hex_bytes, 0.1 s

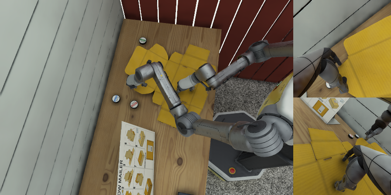R 131 1371 512, 0 100 0, -98 0 -20, 48, tips 12 7 133, 16 97 134, 6 47 80, -11 44 72. L -141 1311 541, 24 97 -4, 95 -24 -20, 26, tips 15 -22 122, 16 -83 124, 7 -47 80, -11 -43 72. Base. Camera 1388, -7 94 33, 100 7 0

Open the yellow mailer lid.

800800800800800800AD68008008008008008008008008008008008007F38697B4800800800E6E80080080080D80F7F1800800800800800800800800800
